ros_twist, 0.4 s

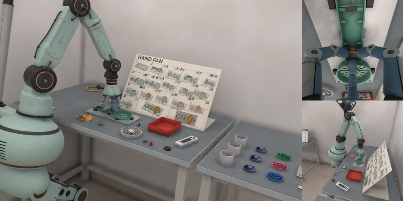R 313 -158 24, 0 -5 -100, 85 -53 3, 19, tips 0 -18 132, 16 9 133, -14 8 131. Base. Camera -1092 -1137 646, 84 44 -30, 49 -87 9

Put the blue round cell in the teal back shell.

twist: {linear: {x: 0.000, y: 0.000, z: 0.005}, angular: {x: 0.00, y: 0.00, z: 0.00}}
gripper: {position: 0.023}
thumb: {thumb_x: 0.000, thumb_y: 0.000, thumb_z: 0.000}
index: {index_x: 0.000, index_y: 0.000, index_z: 0.000}
middle: {middle_x: -0.004, middle_y: 0.000, middle_z: 0.002}
cmd_vel: {linear: {x: 0.000, y: 0.000}, angular: {z: 0.000}}
